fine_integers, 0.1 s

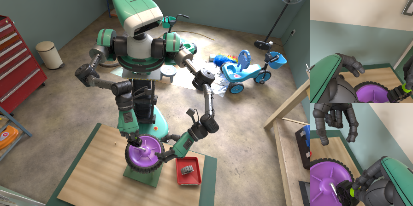R 622 44 354, 2 1 -100, 94 33 2, 0, tips 15 40 124, 25 49 125, 6 47 123, -10 41 61, -21 40 55. L 669 166 355, -19 -75 -64, -97 25 0, 59, tips 15 -10 124, 24 -84 125, 7 -84 126, -10 -40 66, -21 -39 59. Base. Camera 972 137 1018, -63 -2 -78, -7 100 3
62182,4375,35373,18140,25516,333,0,1462,3957,12450,2453,4923,12516,608,4682,12326,-987,4093,6092,-2135,3983,5546,66907,16580,35505,14441,-18650,6866,5926,1527,-974,12435,2385,-8394,12516,651,-8406,12552,-1003,-3978,6615,-2131,-3885,5950,0,0,0

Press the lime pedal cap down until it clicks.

62384,4304,34785,18233,25589,43,45,1611,4752,12218,2297,4577,12402,622,4607,12353,-999,4066,6141,-2103,3982,5543,67260,16620,35340,14457,-18632,6840,5965,1532,-953,12433,2380,-8383,12509,647,-8425,12555,-1007,-3984,6634,-2111,-3949,5863,4,23,4
